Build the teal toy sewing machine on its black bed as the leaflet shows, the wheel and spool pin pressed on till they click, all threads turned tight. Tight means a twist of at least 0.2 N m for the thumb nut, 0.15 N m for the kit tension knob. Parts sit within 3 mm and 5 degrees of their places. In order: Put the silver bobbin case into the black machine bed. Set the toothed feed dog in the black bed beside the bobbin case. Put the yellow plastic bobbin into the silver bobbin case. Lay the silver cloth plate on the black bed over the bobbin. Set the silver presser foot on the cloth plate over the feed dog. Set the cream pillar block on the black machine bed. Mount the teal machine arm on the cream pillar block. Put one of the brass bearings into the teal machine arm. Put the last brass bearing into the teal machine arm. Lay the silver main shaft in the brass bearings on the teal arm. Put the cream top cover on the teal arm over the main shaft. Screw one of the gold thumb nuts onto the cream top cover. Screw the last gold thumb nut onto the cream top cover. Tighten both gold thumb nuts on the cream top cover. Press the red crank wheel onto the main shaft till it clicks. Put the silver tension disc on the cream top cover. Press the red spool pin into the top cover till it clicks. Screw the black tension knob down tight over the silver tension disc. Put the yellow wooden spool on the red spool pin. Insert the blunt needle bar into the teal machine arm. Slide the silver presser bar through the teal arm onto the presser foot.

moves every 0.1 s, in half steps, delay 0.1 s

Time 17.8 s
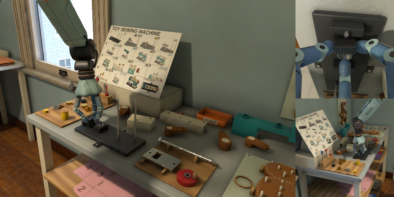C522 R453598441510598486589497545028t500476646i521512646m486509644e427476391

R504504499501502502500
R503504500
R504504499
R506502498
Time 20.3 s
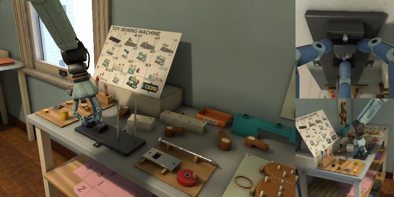C522 R453600441526595482588485545042t500469647i527515647m479513645e422477394

R500498500
R500492500m497501501
R500484500
R500478500
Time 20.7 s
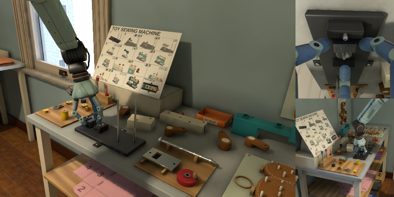C522 R453599441526595482588485545048t500468647i528516647m473516646e422476393

R500478500
R500486500
R500494500
hold
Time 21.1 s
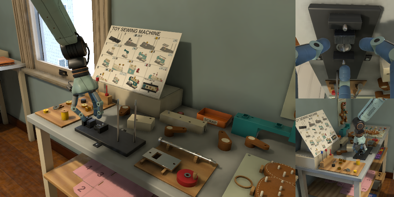C522 R453595441526595482588484545048t500468647i528516647m473516646e422474392

hold
R497488500497486500500t500505500i495498500m504498500
R494474502492468499500
R485468507486448496500t500505500i495498500m504498500
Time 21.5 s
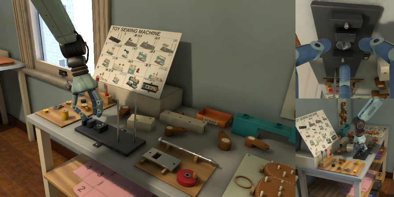C522 R452592441528595483583486555042t500471647i525515647m475514646e421473391

R473468514482430494500t500503499i496497498m504498499
R455476521479422494500t500501500i499499500m500499500
R442486527476420493500m500499500
R439494532475420492500
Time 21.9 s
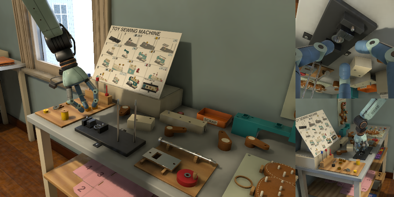C522 R442587446542590489533496594037t500474646i523513647m477513646e413470391

R437500534475422492500
R434500533474420490500
R434500531474420490500
R434502531473420489500
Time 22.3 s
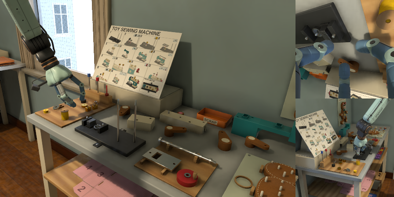C522 R430587453550586499481513597037t500474646i523513647m477513646e403471393

R437502531473422489500
R436500532471422487500
R437500531472424484500
R439500530473424483500
